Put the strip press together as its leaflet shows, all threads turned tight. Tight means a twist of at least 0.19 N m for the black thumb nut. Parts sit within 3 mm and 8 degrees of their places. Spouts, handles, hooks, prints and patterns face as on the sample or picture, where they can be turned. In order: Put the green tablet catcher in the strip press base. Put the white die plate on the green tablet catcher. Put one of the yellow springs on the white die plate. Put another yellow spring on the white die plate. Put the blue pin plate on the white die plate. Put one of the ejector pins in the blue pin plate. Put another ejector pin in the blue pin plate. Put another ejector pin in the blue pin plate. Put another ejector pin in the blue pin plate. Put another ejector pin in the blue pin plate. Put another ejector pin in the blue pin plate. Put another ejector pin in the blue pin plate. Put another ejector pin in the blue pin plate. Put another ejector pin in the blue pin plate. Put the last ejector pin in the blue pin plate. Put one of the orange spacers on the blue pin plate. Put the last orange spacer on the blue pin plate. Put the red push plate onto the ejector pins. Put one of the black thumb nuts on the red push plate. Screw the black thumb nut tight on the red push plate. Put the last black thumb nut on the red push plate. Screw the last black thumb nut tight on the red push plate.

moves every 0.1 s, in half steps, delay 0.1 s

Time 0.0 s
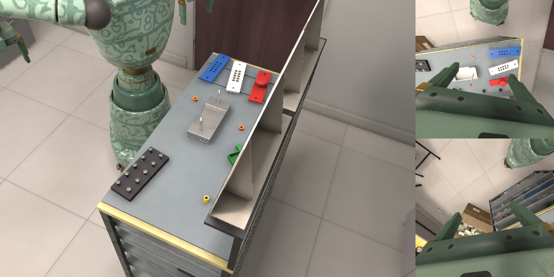C551 R358673452500600500572500570110e425634471 L495665522499600500572501570110e528614586

hold
B501497502
B502490507
R499500498 L499500498 B505481514
B507471520
B509463526
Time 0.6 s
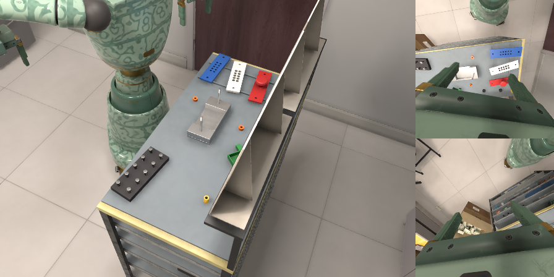C551 R359672443500600500569500572110e425634465 L494665518499600500569501572110e524614584

B512455532
B514449536
B515445539
B516443542
B516441543
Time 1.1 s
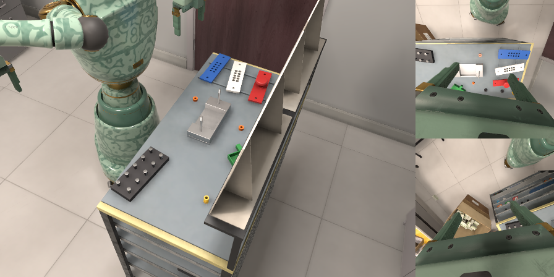C551 R366672411500600500558500581110e429634442 L489665504499600500558501581110e510614573

B516441542
B515443540
B514447537
B513452534
B511459530
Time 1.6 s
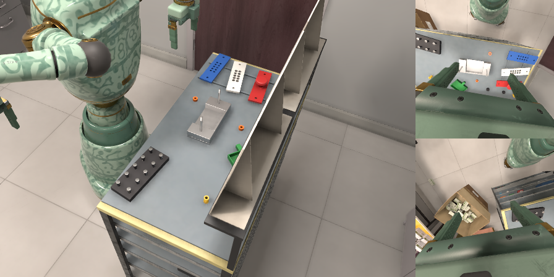C551 R378673377500600500546500589110e436634418 L486665487500600500546500589110e497614559

B508467524
B506476517
B504485511
L499498506
hold
